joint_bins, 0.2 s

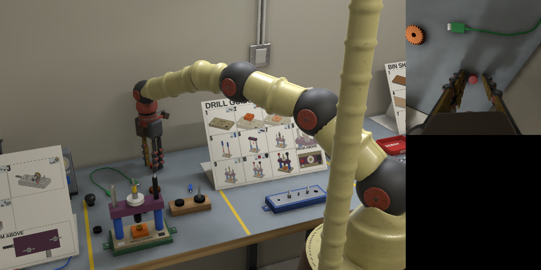R joints -26 53 19 40 0 68 -92, 761 351 21, 0 0 -100, 89 46 0, 42. Torso joints 174. Base. Camera -503 656 765, 83 -33 -44, -39 -92 -3

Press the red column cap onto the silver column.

128 128 128 128 128 128 128 23 128 128 128 128
